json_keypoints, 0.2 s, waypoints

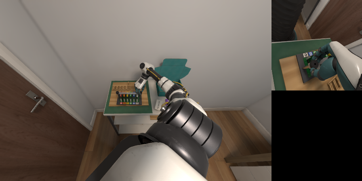R 363 -471 125, -1 0 -100, 6 100 0, 21, tips 14 24 124, 24 60 126, 6 60 125, -10 40 66, -21 39 60. Base. Head -47 49. Camera 44 -63 754, 44 -48 -76, -74 -68 0
{"arm": {"points": [364.3, -470.9, 244.7, 362.2, -491.4, 124.6, 364.7, -449.9, 124.7], "thumb": [14.5, 23.9, 123.9], "index": [24.1, 60.4, 125.8], "middle": [6.3, 60.3, 125.5], "ring": [-10.0, 40.1, 65.7], "little": [-21.3, 39.3, 59.6]}, "base": [0.0, 0.0, 0.000], "head": [-0.827, 0.862]}

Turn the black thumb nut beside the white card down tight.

{"arm": {"points": [362.7, -471.7, 243.9, 357.3, -483.1, 124.0, 367.7, -460.7, 123.9], "thumb": [15.5, 35.9, 121.9], "index": [23.1, 54.4, 123.8], "middle": [6.3, 55.3, 123.5], "ring": [-10.0, 40.1, 63.7], "little": [-21.4, 39.3, 57.6]}, "base": [-0.1, -0.1, 0.000]}
